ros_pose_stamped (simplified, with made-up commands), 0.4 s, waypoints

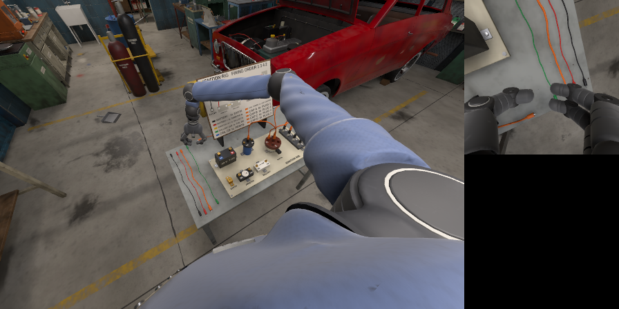R 857 -104 955, 3 16 -99, 34 93 16, 26, tips 0 -24 159, 15 23 160, -15 24 160. Base. Camera 127 -39 1723, 55 -26 -79, -43 -90 0
pose: {position: {x: 0.8570, y: -0.1040, z: 0.9548}, orientation: {x: 0.173, y: 0.982, z: 0.080, w: 0.003}}
gripper: {position: 0.0255}
thumb: {thumb_x: 0.0000, thumb_y: -0.0245, thumb_z: 0.1587}
index: {index_x: 0.0152, index_y: 0.0234, index_z: 0.1599}
middle: {middle_x: -0.0152, middle_y: 0.0237, middle_z: 0.1601}
base: {forward: 0.0000, left: 0.0000, turn_left: 0.000}

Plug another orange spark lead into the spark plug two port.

pose: {position: {x: 0.9294, y: -0.0056, z: 0.8865}, orientation: {x: -0.036, y: 0.999, z: 0.005, w: 0.001}}
gripper: {position: 0.0261}
thumb: {thumb_x: 0.0000, thumb_y: -0.0249, thumb_z: 0.1591}
index: {index_x: 0.0152, index_y: 0.0233, index_z: 0.1598}
middle: {middle_x: -0.0152, middle_y: 0.0244, middle_z: 0.1597}
base: {forward: -0.0001, left: 0.0001, turn_left: 0.000}
